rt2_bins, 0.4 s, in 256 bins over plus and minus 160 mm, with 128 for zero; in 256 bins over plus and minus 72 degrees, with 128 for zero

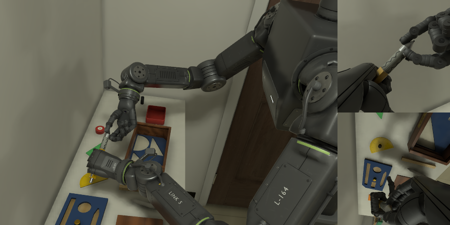R 515 33 989, 29 96 -3, -34 8 -94, 12, tips 13 27 105, 20 51 106, 5 51 105, -9 34 55, -18 32 50. L 546 73 914, 53 -49 -69, -82 -10 -56, 21, tips 9 -1 104, 18 -36 54, 4 -33 54, -9 -31 50, -18 -31 46. Base. Camera 338 636 1516, 3 -82 -57, -99 -12 12

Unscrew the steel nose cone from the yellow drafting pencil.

0 130 127 128 100 56 184 255 129 140 124 127 121 126 127 122 126 128 128 126 128 129 126 128 128 128 128 128 128 188 128 128 128 128 128 128 128 128 128 128 128 128 128 128 128 128 128 128
